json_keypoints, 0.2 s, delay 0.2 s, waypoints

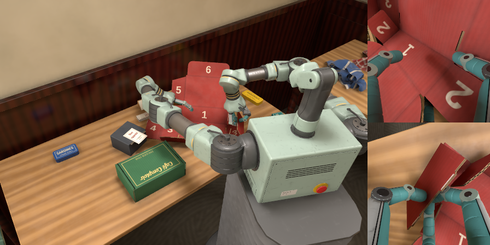R 426 24 868, -8 -24 -97, 27 93 -25, 1, tips 0 -12 131, 6 4 132, -5 3 132. L 593 244 827, -17 -75 -65, -44 64 -63, 90, tips 0 50 146, 47 -27 147, -47 -27 147. Base. Camera -541 458 1796, 73 -14 -67, -18 -98 0
{"right": {"points": [435.5, 52.4, 984.5, 423.3, 14.0, 871.0, 429.0, 33.3, 865.8], "thumb": [0.0, -12.4, 131.0], "index": [5.7, 3.5, 131.9], "middle": [-5.1, 3.2, 131.7]}, "left": {"points": [613.1, 333.0, 904.1, 568.7, 279.0, 792.2, 616.9, 208.3, 861.3], "thumb": [0.0, 50.4, 145.5], "index": [47.1, -27.4, 146.6], "middle": [-46.9, -26.9, 147.0]}, "base": [0.0, 0.0, 0.000]}

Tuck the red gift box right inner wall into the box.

{"right": {"points": [433.6, 45.3, 966.3, 422.6, 8.5, 852.2, 428.0, 27.2, 847.4], "thumb": [0.0, -1.7, 124.7], "index": [-9.5, -5.8, 117.1], "middle": [10.2, -6.5, 117.3]}, "left": {"points": [609.8, 334.5, 885.6, 560.0, 288.8, 765.7, 617.9, 201.6, 850.7], "thumb": [0.0, 88.4, 139.5], "index": [47.4, -27.7, 146.6], "middle": [-47.3, -27.0, 147.0]}, "base": [0.0, 0.4, 0.001]}
